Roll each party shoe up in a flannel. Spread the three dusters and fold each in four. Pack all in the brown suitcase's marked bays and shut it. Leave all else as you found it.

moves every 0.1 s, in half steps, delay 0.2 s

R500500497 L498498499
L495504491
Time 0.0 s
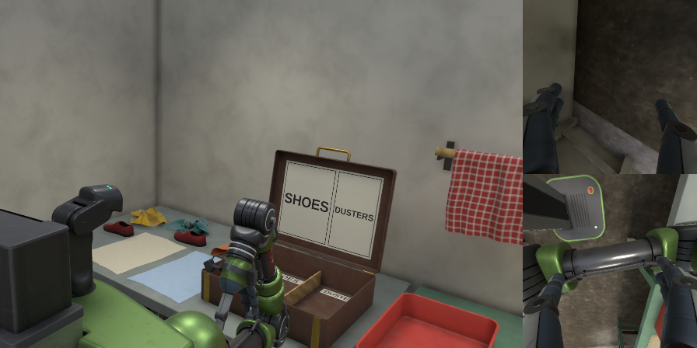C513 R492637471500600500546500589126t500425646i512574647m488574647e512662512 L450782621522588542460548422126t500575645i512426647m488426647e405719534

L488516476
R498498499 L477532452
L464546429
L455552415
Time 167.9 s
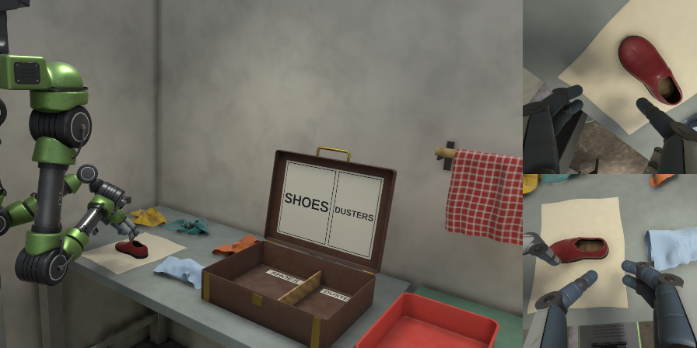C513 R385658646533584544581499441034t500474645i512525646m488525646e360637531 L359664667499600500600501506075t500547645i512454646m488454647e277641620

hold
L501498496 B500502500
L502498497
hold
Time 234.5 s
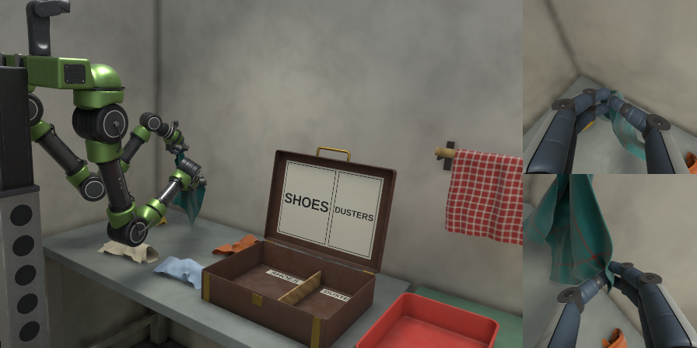C513 R442628722531528591568427500000t500495646i512505647m488505647e396638605 L413598751509564576598505483000t500507643i512492645m488493645e341623678

R538466494484492465500 L504518505489524501500
R534464496484492468500 L504518505490524500500
R530466498484492468500t500516492 L502518504490524500500
R528466499486492469500 L502516504492524501500
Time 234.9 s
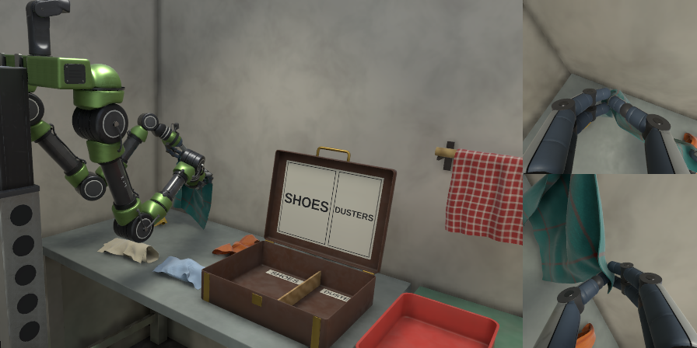C513 R449622721532530590550414510000t500496646i512505647m488505647e400636610 L414602752520569570595505468000t500507643i512492645m488493645e338623681

R526466500488492470500 L502516504492524501500
R524466501489492471500 L502516504492522501500
R520468503488492473500 L502514504492520501500
R518470503490494474500 L500512503492518501500
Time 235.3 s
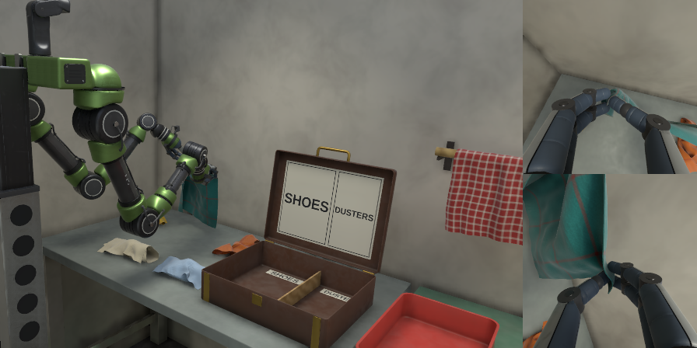C513 R454617721533531589533408520000t500496646i512505647m488505647e403633615 L415605752529573562589503455000t500507643i512492645m488493645e336623684

R515470504490494477500 L500512503493516499500
R512472501492496478500 L500510503494514501500
R509474502492496481500 L499510502494512501500t500494498
R504484501 L500506500497510500500i500505498m500503499
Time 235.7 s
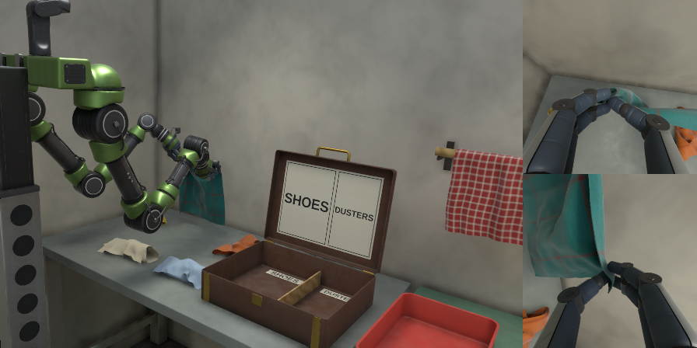C513 R458612722534531589518405527000t500496646i512505647m488505647e406631619 L416608753535575556584501446000t500506642i512493645m488495644e335622687

hold
Li500506498
Lt500494498m500503499
hold
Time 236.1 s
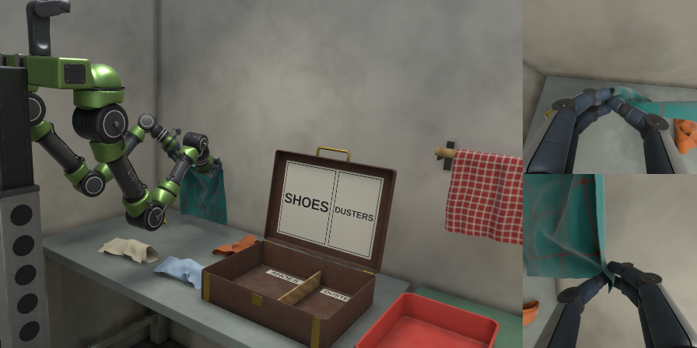C513 R459609722535532588512405530000t500496646i512505647m488505647e407630621 L416609753538576552581500441000t500505642i512492645m488496644e334622688

Lm500504499
R498498499 Lt500494497i500507497
hold
Lt500493497
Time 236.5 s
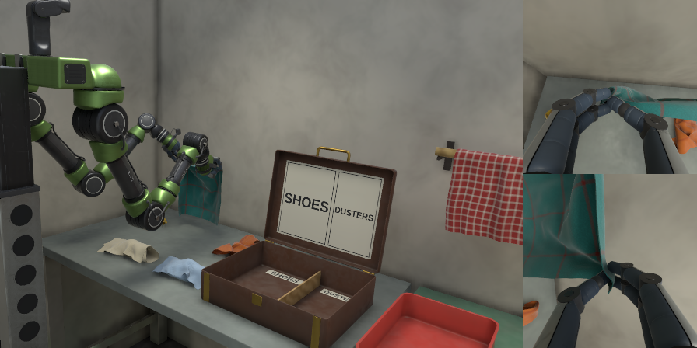C513 R459609722535532588512405529000t500496646i512505647m488505647e407630621 L416609753538576552581500441000t500505643i512492645m488496644e334622688

hold
Li500508497
Lm500504498
hold
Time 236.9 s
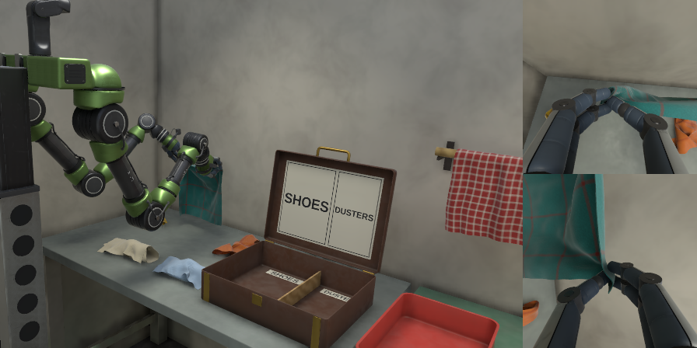C513 R459609722535532588512405529000t500496646i512505647m488505647e407630621 L416609753538576552581500441000t500505643i512492645m488496644e334622688

hold
hold
hold
hold
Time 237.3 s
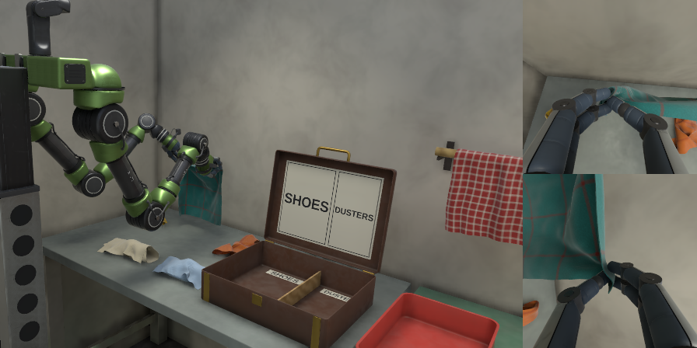C513 R459609722535532588512405529000t500496646i512505647m488505647e407630621 L416609753538576552581500441000t500505643i512492645m488496644e334622688

hold
hold
hold
hold
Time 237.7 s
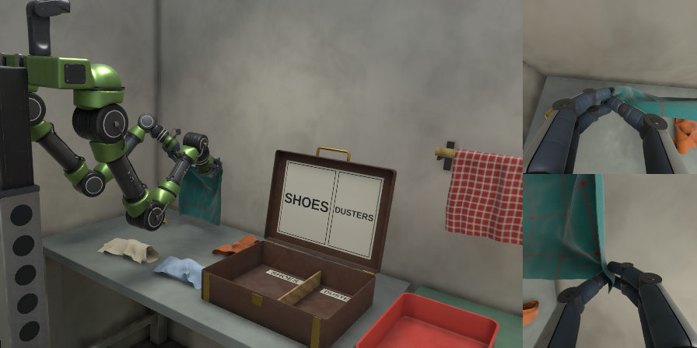C513 R459609722535532588512405529000t500496646i512505647m488505647e407630621 L416609753538576552581500441000t500505643i512492645m488496644e334622688

hold
hold
hold
hold
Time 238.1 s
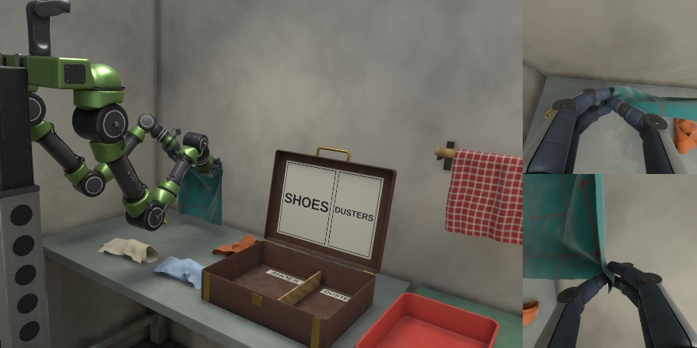C513 R459609722535532588512405529000t500496646i512505647m488505647e407630621 L416609753538576552581500441000t500505643i512492645m488496644e334622688

hold
hold
hold
hold
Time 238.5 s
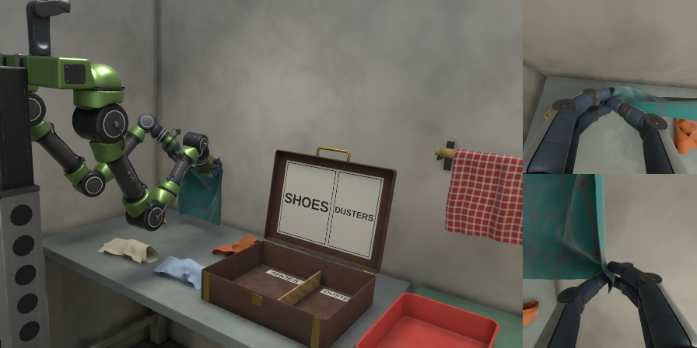C513 R459609722535532588512405529000t500496646i512505647m488505647e407630621 L416609753538576552581500441000t500505643i512492645m488496644e334622688

hold
hold
hold
hold
R511498511 L509498512
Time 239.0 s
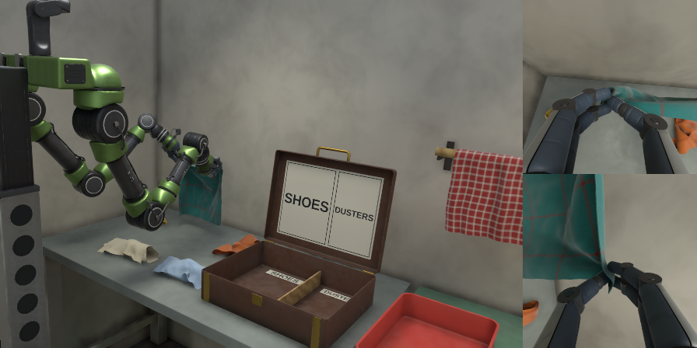C513 R459609722535532588512405529000t500496646i512505647m488505647e407630621 L416609753538576552581500441000t500505643i512492645m488496644e334622688

R522498524 L519498525
R530498536 L527498536
R531502539 L529500540497498500500
R529502538 L528502539
R526502535497500500500 L526502535499500502500
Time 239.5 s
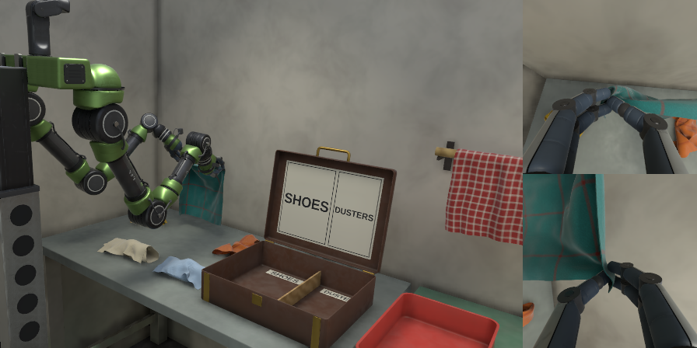C513 R462609726535532588512405529000t500496646i512505647m488505647e408628624 L419609757538576552581500441000t500505643i512492645m488496644e336620690

R521502529 L521502529499500502500
R516504525497500500500 L517504523499500502500
R511508516497500500500 L511508516496500502500
R504514508496500502500 L505516506496500502500
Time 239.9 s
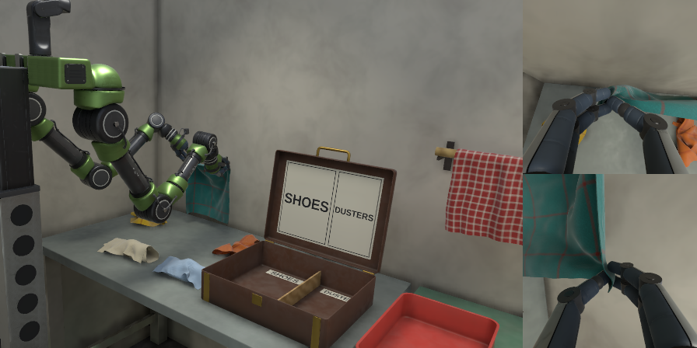C513 R467610732535533588512406530000t500496646i512505647m488505647e412624629 L424610763537578551581500442000t500505643i512492645m488496644e339615694

R497528498494500501500 L498528499495500504500
R492542491493500502500 L493542489494500505500
R489552484493500502500 L489552484492500507500
R486556482492500504500 L486558482491500505500
